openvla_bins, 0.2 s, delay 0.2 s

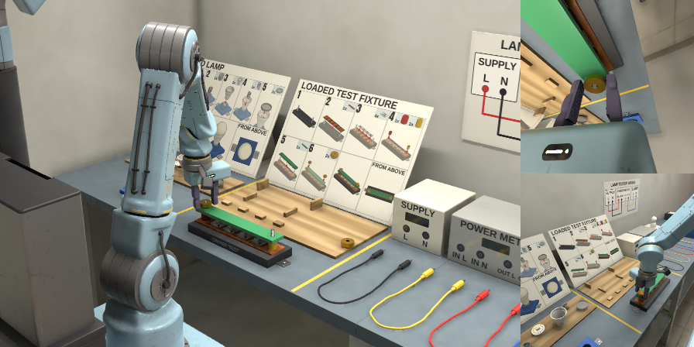R -143 68 1630, 1 93 37, -86 20 -47, 35. Camera 736, -1 -93 -37

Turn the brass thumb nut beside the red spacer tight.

132 129 126 127 57 100 124
